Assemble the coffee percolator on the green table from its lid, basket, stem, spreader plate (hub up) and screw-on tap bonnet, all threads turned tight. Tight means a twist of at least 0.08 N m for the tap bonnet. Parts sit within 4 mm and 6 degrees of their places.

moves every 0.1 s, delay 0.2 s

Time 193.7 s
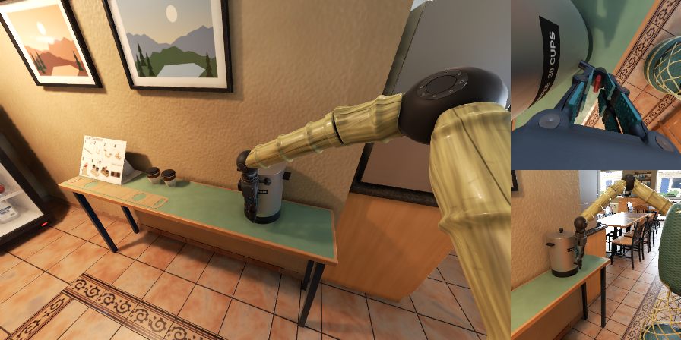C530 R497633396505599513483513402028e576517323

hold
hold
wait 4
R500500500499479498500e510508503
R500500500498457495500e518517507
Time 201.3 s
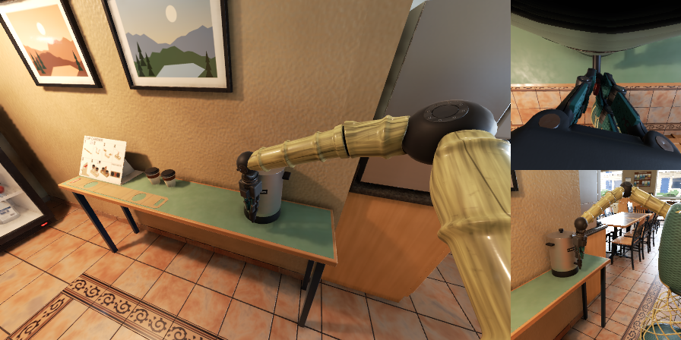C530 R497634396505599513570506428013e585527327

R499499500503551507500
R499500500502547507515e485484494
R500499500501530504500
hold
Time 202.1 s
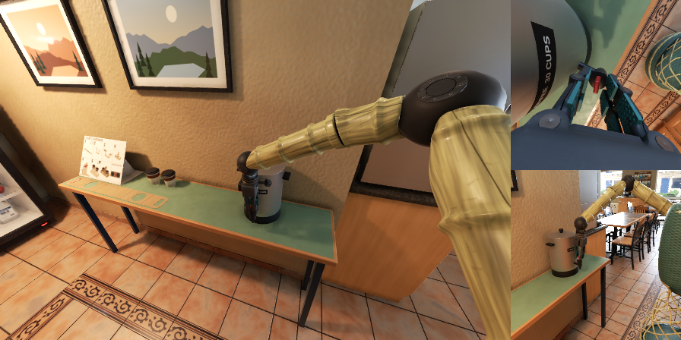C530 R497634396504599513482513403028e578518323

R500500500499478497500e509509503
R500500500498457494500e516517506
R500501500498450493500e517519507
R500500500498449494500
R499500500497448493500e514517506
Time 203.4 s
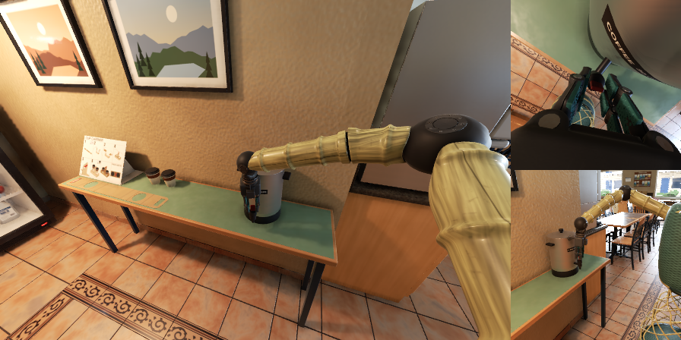C530 R497633396505599513597492523028e592537329

R499500500497448493500e507514503
R499500500497448494500
R500500500498452494485e505510502
R500500500499471496500
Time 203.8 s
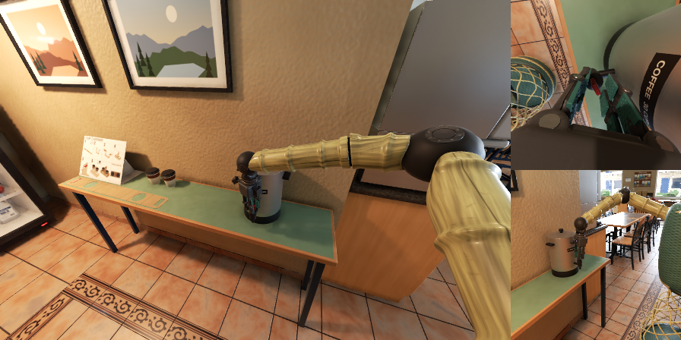C530 R497633396505599513552487585028e595542331

R500501500500494499500
R500501500501520503500e498497500
R500501500502541505500e496493499
R500500500503550506500e495490498
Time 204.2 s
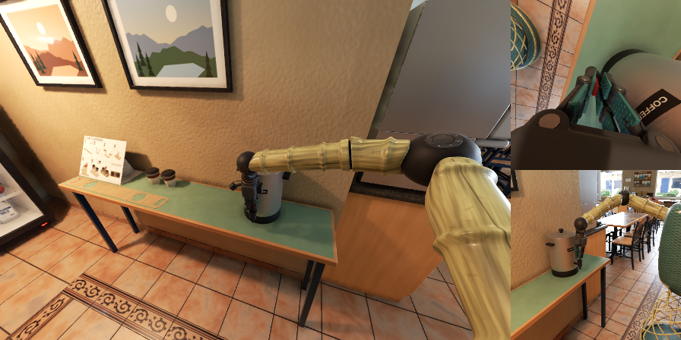C530 R497634396505599513524486596013e595544331

R500500500503552507500
R500500500502552507500e494488497
R499499499502551507500e495489497
R499499500503551507500
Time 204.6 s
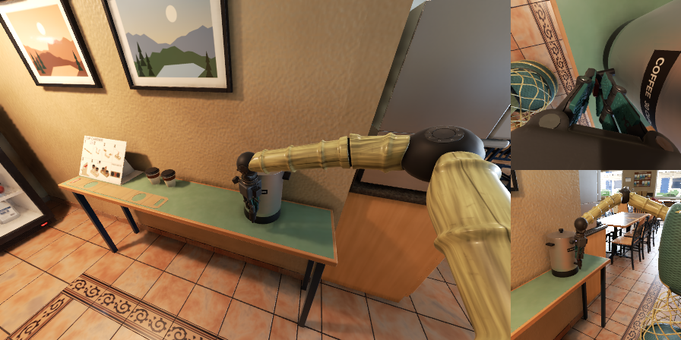C530 R497634396505599513584489553013e593539330

R499500500503551507500e492486496
R499499499502551507500e492488497
R500500500502551507500e491486496
R500499500502551507500e490485496
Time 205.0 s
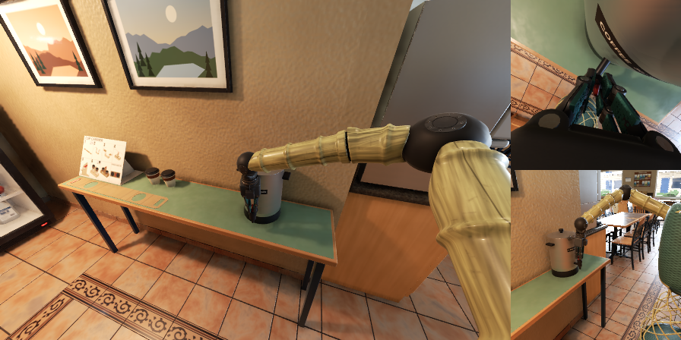C530 R497634396504599513598499479013e590533328

R499499500502551507500e489485495
R499499500503552507500e488484495
R500500500503552506500
R499500500502551507500e485482494
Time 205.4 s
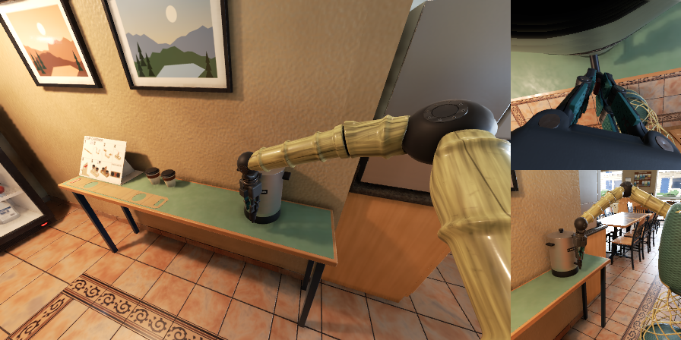C530 R497634396504599513555509417013e585526326

R499499500502547506515e487485494
R501499501502530504500
hold
hold
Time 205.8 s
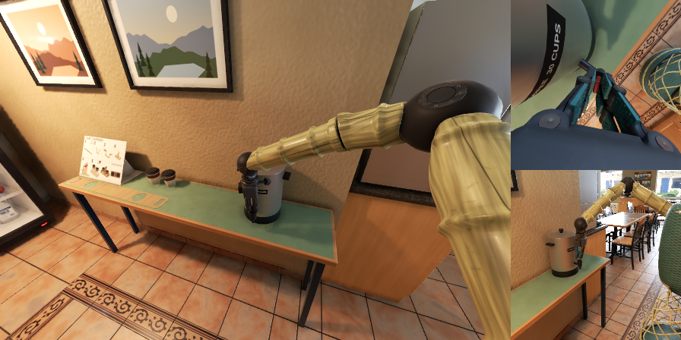C530 R497634396505599513486513402021e579520324

R500500499500496499500
R500500499499478497500e508508503
R500500500498459495500e515516506
R500500500497451493500e516519507
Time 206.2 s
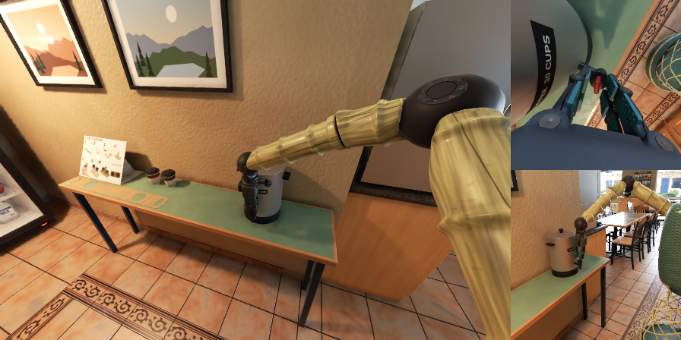C530 R497634396505599513488514402028e580521324

R500500500497449493500
R499500500498449493500e513518506
R500500500498449493500
R501501500497449493500e511517505
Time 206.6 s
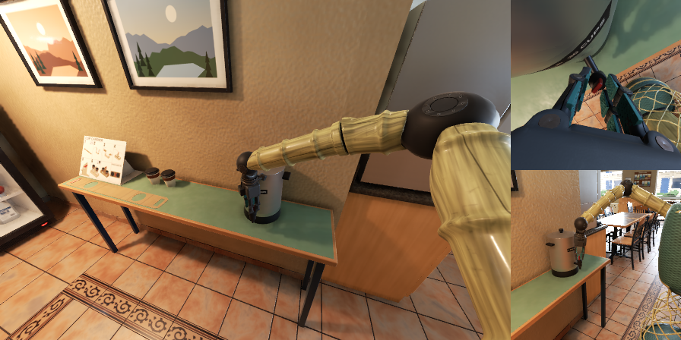C530 R497634396504599513559508419028e586528327

R500500500497449493500
R499501500498449493500e509515504
R499499500498449493500e510516504
R500500500497449493500
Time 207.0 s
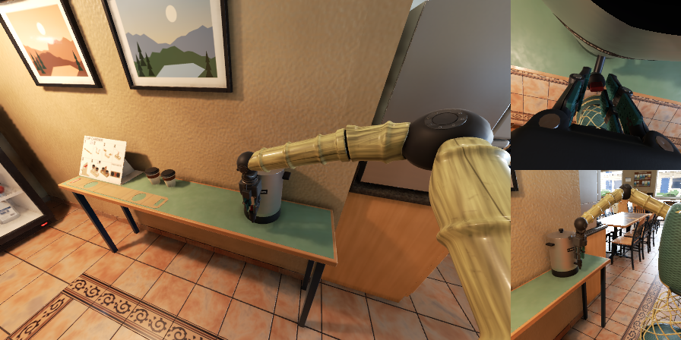C530 R497634396505599513599497484028e591535329

R500500500497452494500e506511503
R499501499499470496500
R500500500
R500499500500499500500
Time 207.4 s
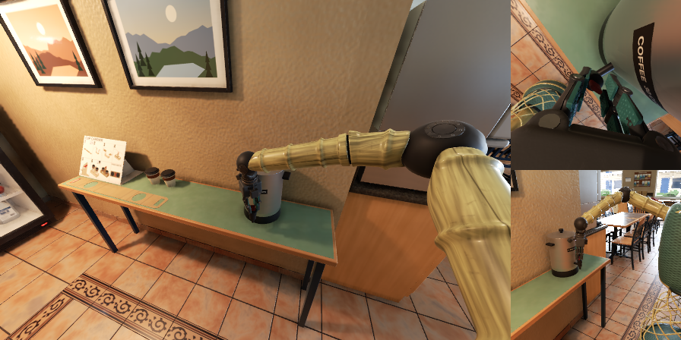C530 R497634396504599513584489553028e593540330

hold
R500500500500496499500
R500500500499478497500e503507502
R500500499498460495500
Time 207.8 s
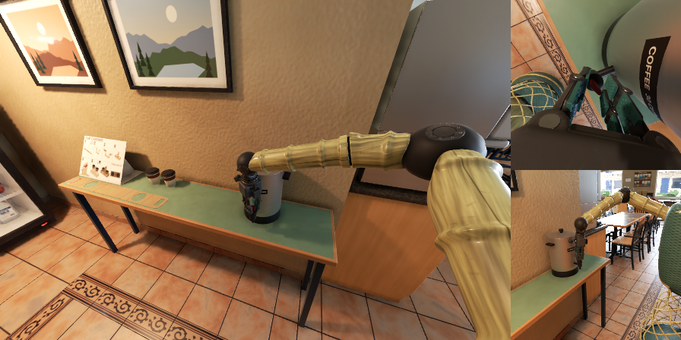C530 R497634396504599513582489556028e593540330

R500501500497451493500e505512503
R500500500498452493485
R500501500499470496500e503507501
R500501500500493499500
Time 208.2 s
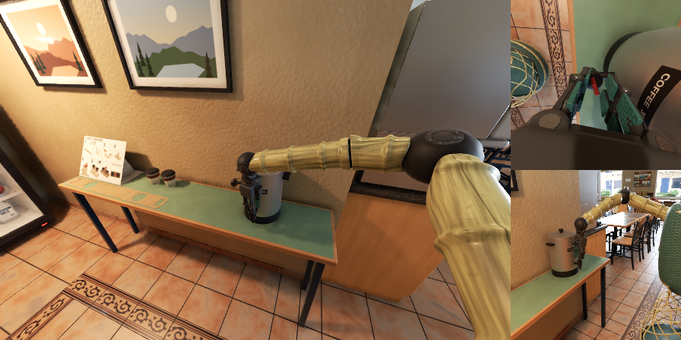C530 R497634396505599513535486593028e595544331

R500501500501520503500e499499500
R500500500502541506500
R500500500502550507500e495490498
R500499500502552507500e495490498
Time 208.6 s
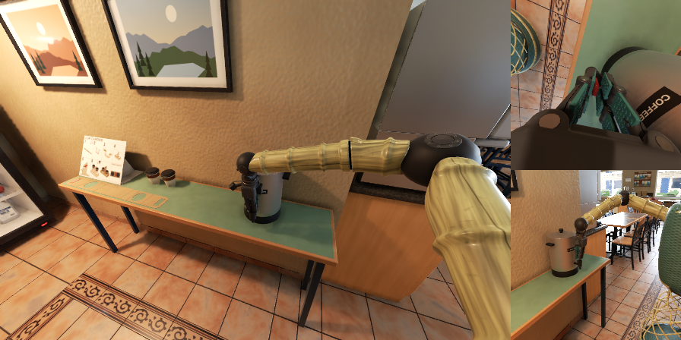C530 R497634396504599513539486591013e595543331

R500499500502552507500e494489498
R499500500503551506500e493488497
R499500499503551506500
R499499499502551507500e492487497
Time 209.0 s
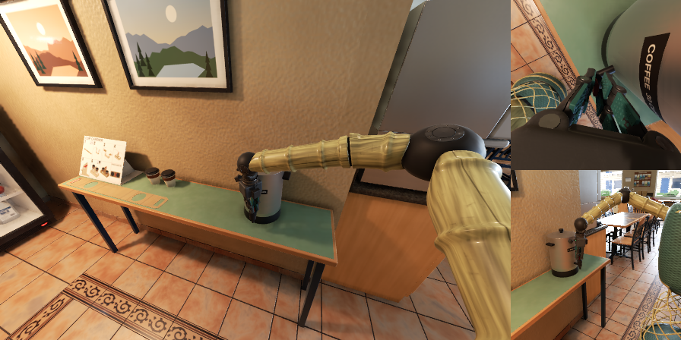C530 R497634396504599513593491536013e592538330

R499499500502551507500e494488497
R500500500503551507500e492486496
R500500500503551507500e491485495
R499499500502551507500e489485495
